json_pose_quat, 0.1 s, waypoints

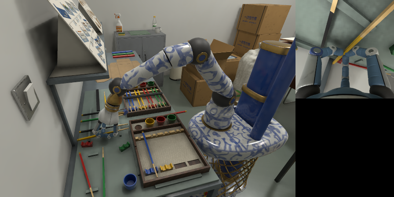R 670 12 30, 38 5 -93, -1 100 4, 4, tips 0 -12 132, 7 5 131, -6 6 131. Base. Camera 606 573 569, -21 -81 -54, -97 26 0
{"arm": {"position": [0.670, 0.012, 0.030], "rotation": [0.191, -0.003, 0.981, 0.023], "gripper": 0.004, "thumb": [0.000, -0.012, 0.132], "index": [0.007, 0.005, 0.131], "middle": [-0.006, 0.006, 0.131]}, "base": [0.000, 0.000, 0.000]}

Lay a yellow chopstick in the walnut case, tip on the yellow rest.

{"arm": {"position": [0.675, 0.013, 0.047], "rotation": [0.228, -0.031, 0.973, 0.004], "gripper": 0.000, "thumb": [0.000, -0.001, 0.126], "index": [-0.001, -0.002, 0.124], "middle": [0.000, -0.004, 0.123]}, "base": [0.000, 0.001, 0.000]}
